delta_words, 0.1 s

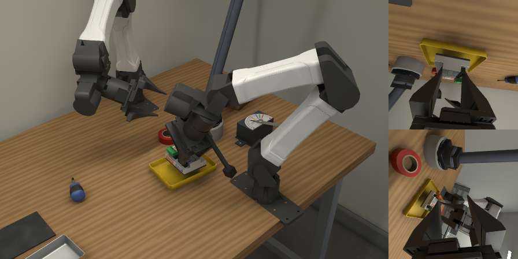R -99 663 1071, 92 39 -6, 39 -85 36, 60. L -13 748 938, -34 81 47, -82 0 -58, 44. Camera 812, 0 57 82, 100 0 0

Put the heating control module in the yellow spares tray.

R tipaway 0 L left 1 down 6 away 1 tipaway 0 close 10
